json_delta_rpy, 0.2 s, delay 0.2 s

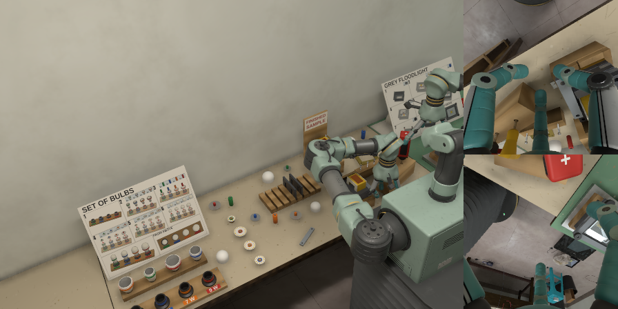R 390 -361 262, 0 0 -100, -1 -100 0, 142, tips 0 -112 126, 62 35 146, -61 35 146. L 363 -144 100, 0 0 -100, 0 100 0, 38, tips 0 27 147, 23 -14 147, -23 -13 147. Base. Camera -520 794 1344, 72 -28 -63, -44 -89 -12

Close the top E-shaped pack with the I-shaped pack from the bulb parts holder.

{"right": {"position": {"x": 0.1, "y": 0.4, "z": 0.1}}, "left": {"position": {"x": 10.7, "y": 0.8, "z": 0.2}}}
